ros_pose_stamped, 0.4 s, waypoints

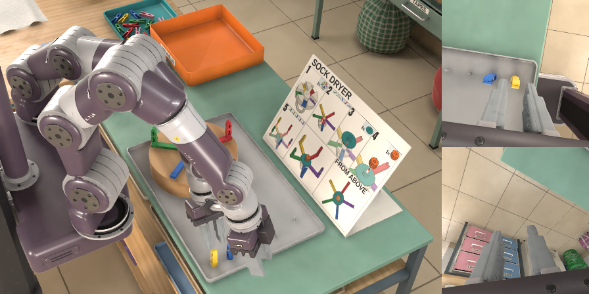R 296 -435 1150, 20 -21 -96, 78 63 2, 33. L 310 -215 961, 1 -29 -96, -100 3 -2, 24. Base. Camera -159 -1072 2247, 35 62 -71, 87 -49 1
right_pose: {position: {x: 0.2963, y: -0.4353, z: 1.1504}, orientation: {x: 0.429, y: 0.892, z: -0.051, w: 0.135}}
right_gripper: {position: 0.0327}
left_pose: {position: {x: 0.3099, y: -0.2154, z: 0.9615}, orientation: {x: 0.687, y: -0.712, z: 0.107, w: 0.098}}
left_gripper: {position: 0.0241}
base: {forward: 0.0000, left: 0.0000, turn_left: 0.000}

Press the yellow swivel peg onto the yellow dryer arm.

right_pose: {position: {x: 0.2967, y: -0.4347, z: 1.1504}, orientation: {x: 0.429, y: 0.892, z: -0.051, w: 0.135}}
left_pose: {position: {x: 0.3085, y: -0.2195, z: 0.9511}, orientation: {x: 0.695, y: -0.703, z: 0.108, w: 0.105}}
base: {forward: -0.0001, left: -0.0001, turn_left: 0.000}
